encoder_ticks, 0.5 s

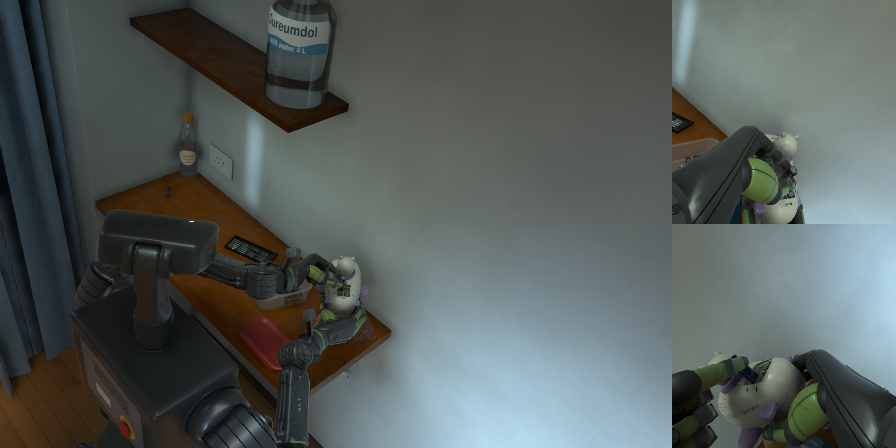R joints 19 6 -42 106 -39 -51 135, 560 22 136, 71 69 -14, 70 -72 0, 73, tips 14 3 125, 20 92 126, 4 90 126, -12 85 121, -28 104 102. L joints 58 30 -66 122 1 -85 143, 544 31 223, 65 -65 -39, -71 -71 1, 3, tips 14 -33 125, 16 -57 126, 6 -44 68, -10 -41 60, -21 -40 54. Torso joints 398. Base. Camera -328 -639 1271, 61 49 -62, 71 -69 14
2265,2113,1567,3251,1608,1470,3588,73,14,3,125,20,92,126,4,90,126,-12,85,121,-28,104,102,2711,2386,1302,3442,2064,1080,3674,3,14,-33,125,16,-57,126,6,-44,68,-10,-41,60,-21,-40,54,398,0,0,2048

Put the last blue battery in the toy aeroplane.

2265,2113,1567,3251,1606,1471,3590,58,19,57,112,20,55,121,5,70,122,-12,85,121,-28,105,101,2697,2395,1307,3444,2056,1099,3687,0,15,-40,123,17,-49,124,6,-44,68,-10,-41,60,-21,-40,54,398,0,0,2048
